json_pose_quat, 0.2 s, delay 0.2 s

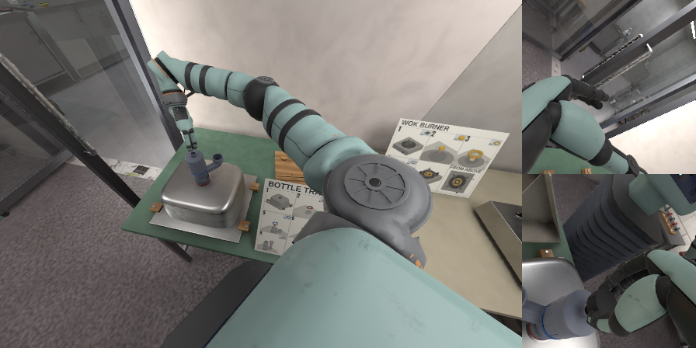R 520 -219 330, 4 2 -100, -91 42 -3, 23, tips 13 22 104, 18 57 105, 4 58 105. L 481 150 432, 43 -90 10, -88 -39 27, 81, tips 13 10 103, 18 -89 104, 3 -89 105. Base. Head -46 49. Camera 74 -55 708, 42 -47 -78, -72 -70 4
{"right": {"position": [0.520, -0.219, 0.330], "rotation": [0.022, -0.540, 0.841, -0.003], "gripper": 0.023, "thumb": [0.013, 0.022, 0.104], "index": [0.018, 0.057, 0.105], "middle": [0.004, 0.058, 0.105]}, "left": {"position": [0.481, 0.150, 0.432], "rotation": [0.478, 0.612, -0.277, 0.566], "gripper": 0.081, "thumb": [0.013, 0.010, 0.103], "index": [0.018, -0.089, 0.104], "middle": [0.003, -0.089, 0.105]}, "base": [0.000, 0.000, 0.000], "head": [-0.802, 0.853]}

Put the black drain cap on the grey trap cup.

{"right": {"position": [0.519, -0.212, 0.319], "rotation": [0.012, -0.526, 0.850, 0.006], "gripper": 0.008, "thumb": [0.014, 0.034, 0.101], "index": [0.017, 0.048, 0.103], "middle": [0.004, 0.054, 0.104]}, "left": {"position": [0.480, 0.149, 0.432], "rotation": [0.477, 0.612, -0.278, 0.566]}, "head": [-0.801, 0.852]}
